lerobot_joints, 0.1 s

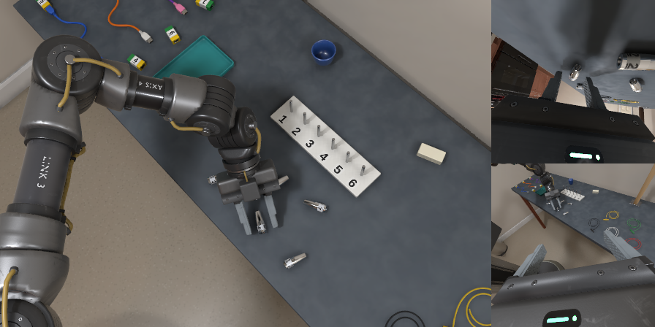R joints 82 34 -52 108 -65 20 -102, 497 -35 323, -4 86 -50, 100 8 5, 110. L joints 72 94 -102 101 -41 37 28, 341 497 22, 21 -68 -71, 96 29 0, 42. Torso joints 660. Camera 444 253 1038, -13 34 -93, 99 5 -12
{"right_j1.pos": 81.6, "right_j2.pos": 33.9, "right_j3.pos": -51.7, "right_j4.pos": 108.2, "right_j5.pos": -65.2, "right_j6.pos": 20.4, "right_j7.pos": -101.7, "right_grip.pos": 100, "left_j1.pos": 72.3, "left_j2.pos": 94.4, "left_j3.pos": -102.0, "left_j4.pos": 100.6, "left_j5.pos": -40.9, "left_j6.pos": 37.2, "left_j7.pos": 28.1, "left_grip.pos": 38, "t1.pos": 660.1}

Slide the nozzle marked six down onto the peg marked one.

{"right_j1.pos": 81.6, "right_j2.pos": 33.9, "right_j3.pos": -51.7, "right_j4.pos": 108.2, "right_j5.pos": -65.2, "right_j6.pos": 20.5, "right_j7.pos": -101.7, "right_grip.pos": 100, "left_j1.pos": 72.0, "left_j2.pos": 94.1, "left_j3.pos": -102.3, "left_j4.pos": 100.7, "left_j5.pos": -40.3, "left_j6.pos": 37.0, "left_j7.pos": 28.3, "left_grip.pos": 38, "t1.pos": 660.1}
